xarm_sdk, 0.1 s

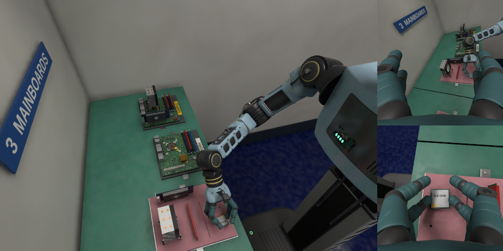R 423 -39 43, -6 66 -75, 100 8 0, 28, tips 19 -22 131, 19 22 131, -19 22 131, -19 -22 131. L 425 225 417, 38 -91 -18, -88 -30 -36, 112, tips 19 66 131, 19 -66 131, -19 -66 131, -19 66 131. Base. Camera 611 205 813, -18 -67 -72, -96 27 -1
right.set_servo_cartesian([422.8, -38.9, 43.4, -179.8, -41.6, 94.5])
right.set_gripper_position(210)
right.move_thumb(18.6, -21.7, 131.0)
right.move_index(18.6, 22.1, 131.3)
right.move_middle(-18.6, 22.0, 130.7)
right.move_ring(-18.6, -21.5, 130.9)
left.set_servo_cartesian([424.8, 224.7, 417.2, -116.9, -66.4, -132.1])
left.set_gripper_position(850)
left.move_thumb(18.6, 66.1, 131.0)
left.move_index(18.6, -66.1, 131.0)
left.move_middle(-18.6, -66.2, 131.0)
left.move_ring(-18.6, 66.1, 131.0)
base.move(0.0, 0.0, 0.0)

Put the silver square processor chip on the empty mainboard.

right.set_servo_cartesian([422.4, -38.4, 40.9, -179.9, -41.6, 94.5])
right.set_gripper_position(212)
right.move_thumb(18.5, -21.8, 131.1)
right.move_middle(-18.6, 22.7, 130.6)
right.move_ring(-18.6, -21.7, 131.0)
left.set_servo_cartesian([424.7, 224.8, 417.2, -116.8, -66.4, -132.2])
